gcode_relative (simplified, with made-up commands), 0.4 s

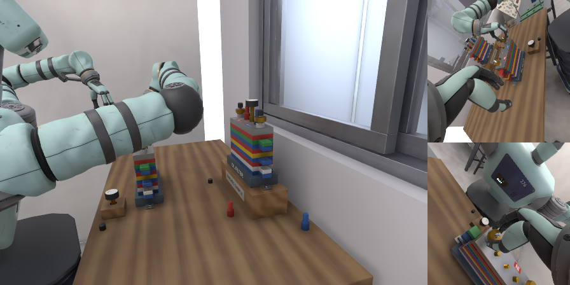R 413 30 983, 1 -1 -100, -100 8 -1, 21, tips 13 21 105, 20 54 105, 5 56 105. L 372 339 1042, 0 0 -100, -50 87 0, 34, tips 13 -16 104, 20 -62 105, 5 -63 105. Base. Camera 222 -668 1180, 50 82 -28, 84 -53 -5

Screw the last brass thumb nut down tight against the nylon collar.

T1 G91 G1 X-0.4 Y-0.6 Z-0.3 A0.3 B-0.1 C-49.1 S5.8
T1 M100 (thumb) 0.6 3.6 -1.6
T1 M100 (index) 0.1 -1.1 -0.1
T1 M100 (middle) -0.3 -1.2 -0.8
T2 G91 G1 X0.0 Y0.0 Z0.0 A0.0 B0.0 C0.0 S34.5
